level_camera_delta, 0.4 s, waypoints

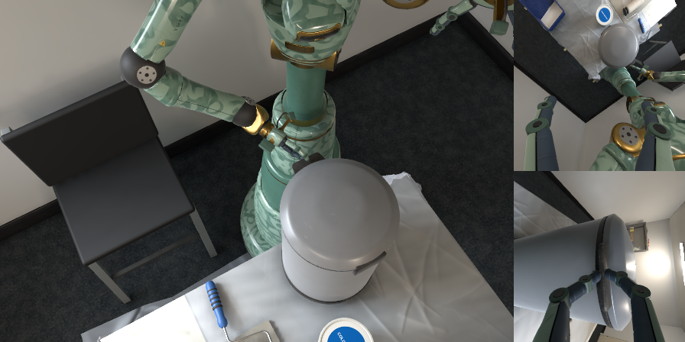R 52 1017 514, 78 29 -55, 15 -95 -29, 2, tips 0 -3 94, 0 9 97. L 247 517 426, 0 100 0, -96 0 29, 83, tips 0 50 96, 0 -49 97. Camera 1368, -5 90 43, 100 5 0

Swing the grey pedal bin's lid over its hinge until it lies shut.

R500502501501500500498t500500500i500497499 L500500499
